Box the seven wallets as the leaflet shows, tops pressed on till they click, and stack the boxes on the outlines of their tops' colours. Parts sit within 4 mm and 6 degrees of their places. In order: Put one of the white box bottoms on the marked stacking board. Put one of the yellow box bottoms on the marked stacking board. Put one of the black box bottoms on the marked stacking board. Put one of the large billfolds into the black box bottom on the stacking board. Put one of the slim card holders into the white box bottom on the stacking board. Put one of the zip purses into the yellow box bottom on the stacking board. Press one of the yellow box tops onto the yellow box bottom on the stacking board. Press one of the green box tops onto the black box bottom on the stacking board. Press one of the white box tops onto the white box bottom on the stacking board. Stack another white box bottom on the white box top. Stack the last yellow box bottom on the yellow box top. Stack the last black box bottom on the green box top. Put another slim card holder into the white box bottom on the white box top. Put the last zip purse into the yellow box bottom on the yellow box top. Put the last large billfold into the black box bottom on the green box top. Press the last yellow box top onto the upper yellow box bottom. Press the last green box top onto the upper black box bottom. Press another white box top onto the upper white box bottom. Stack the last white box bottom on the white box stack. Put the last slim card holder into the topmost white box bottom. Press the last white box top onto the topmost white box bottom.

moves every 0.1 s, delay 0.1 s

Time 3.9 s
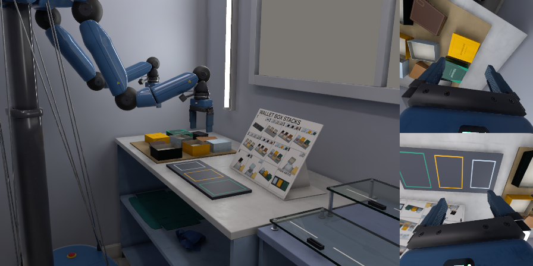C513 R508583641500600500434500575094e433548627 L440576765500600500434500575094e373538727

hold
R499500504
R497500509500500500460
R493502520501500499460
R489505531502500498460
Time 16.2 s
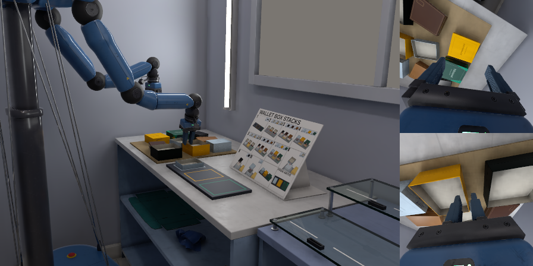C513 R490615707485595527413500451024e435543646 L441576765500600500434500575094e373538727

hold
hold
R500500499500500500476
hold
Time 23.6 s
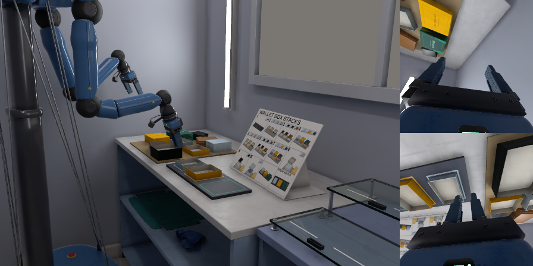C513 R482607666528595513454502589024e396554619 L412560786534588533430500571094e345551719

R479503532 L497499502
R485507523 L500500500
R492509514
R496507506
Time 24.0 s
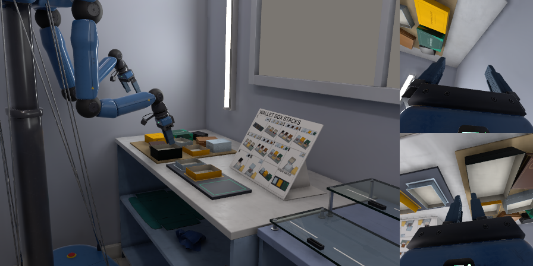C513 R472607680528595513454501589024e396554618 L409559788534588534430500571094e344551719

R499503502501500500500
hold
hold
hold
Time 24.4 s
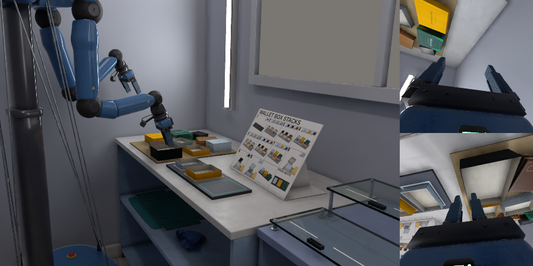C513 R471609681528595514454500589024e396554618 L410559788534588534430500571094e344551719

R499505500
R499510500
R500515500
R500518500
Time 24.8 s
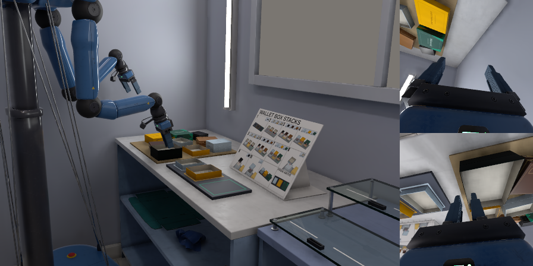C513 R471613681527595514454500589024e396554618 L410559788534588534430500571094e344551719

R500514500
R500508500
R500504500
hold
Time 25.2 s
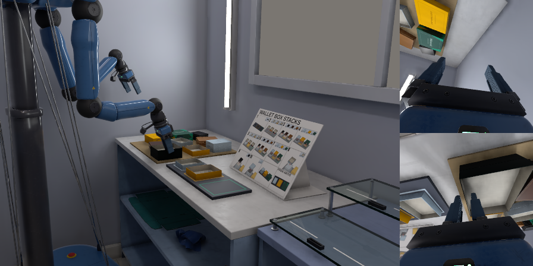C513 R471618681527595514454500589024e397554618 L410559788534588534430500571094e344551719

hold
R500499500501500500476
hold
hold
hold
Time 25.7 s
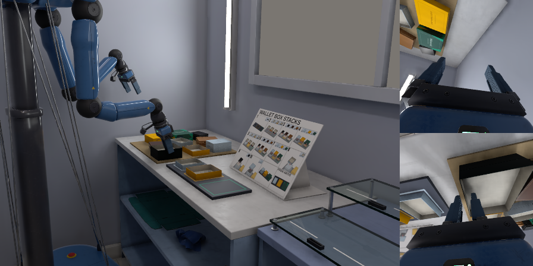C513 R471618681527595515454499589024e396554618 L410559788534588534430500571094e344551719

hold
hold
R500499500
R500495500
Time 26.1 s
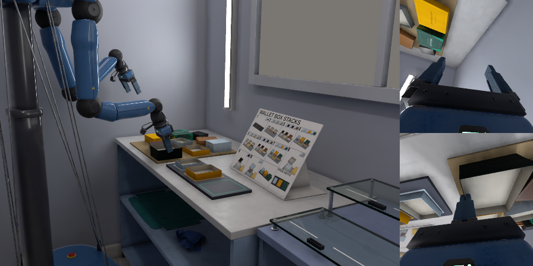C513 R471618681527595515454499589001e396554618 L410559788534588534430500571094e344551719

R500489500
R499486500
R499486500
R500492500
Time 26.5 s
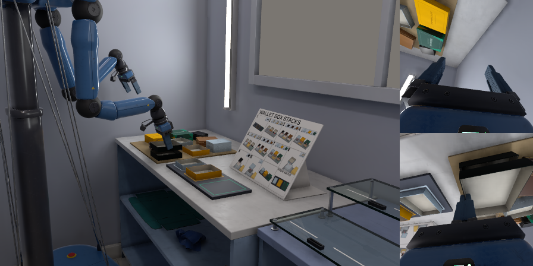C513 R471613681528595515454499589001e396554618 L410559788534588534430500571094e344551719

hold
hold
R501493499
R503486497
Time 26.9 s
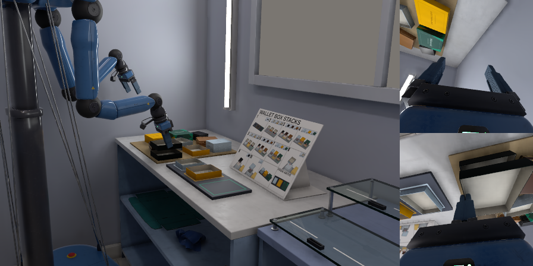C513 R471612681527595515454500589001e396554618 L410559788534588534430500571094e344551719

R511480488
R520476478500498500500
R527476470500497500500
R532478465499497500500
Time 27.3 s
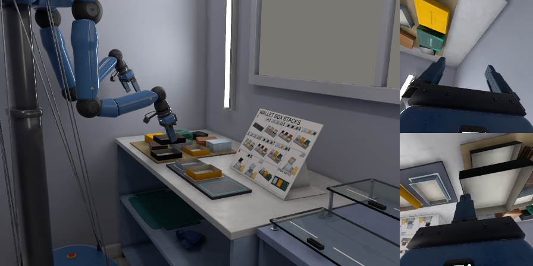C513 R477603675527595516452499588001e396554619 L410559788534588534430500571094e344551719

R534481463499496500500
R535483463500496500500
R535482463500496500500
R535482463499495500500
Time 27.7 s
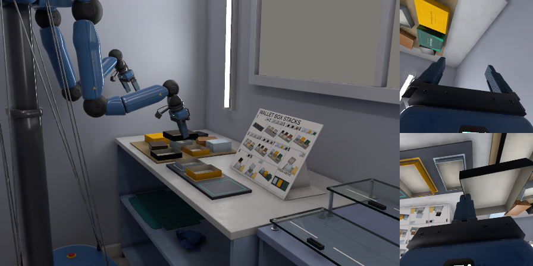C513 R493594659526595517447499585001e402554622 L410559788534588534430500571094e344551719

R535483463499495500500
R535483463499495500500
R535482463500496500500
R535482463500496500500
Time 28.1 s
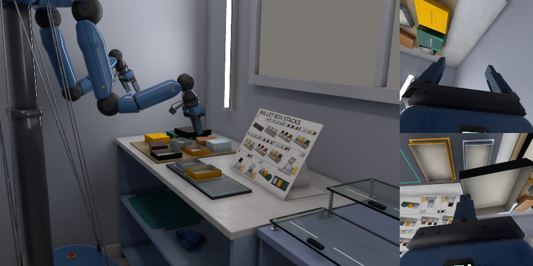C513 R508587643524595519440499580001e416553623 L410559788534588534430500571094e344551719

R534482463499496500500
R533482464499496500500
R530484467500497499500
R525486472500498499500
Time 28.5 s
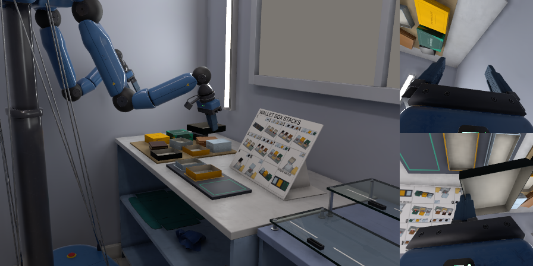C513 R524579628523595520435499576001e432548620 L410559788534588534430500571094e344551719

R519489479
R513493486499499500500
R507496492
hold
